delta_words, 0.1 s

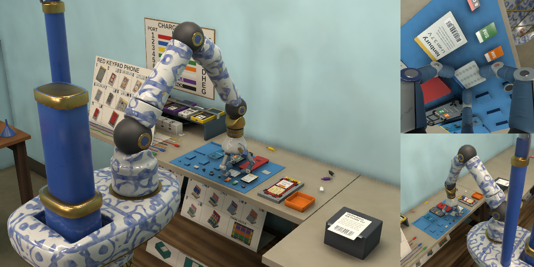R 121 832 1582, 0 100 0, -98 0 20, 46, tips 0 -31 133, 27 15 133, -27 15 133. Base. Camera 838, 0 39 92, 100 0 0

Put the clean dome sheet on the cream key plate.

R up 2 close 14t500501500i497499499m503498498 B500500500
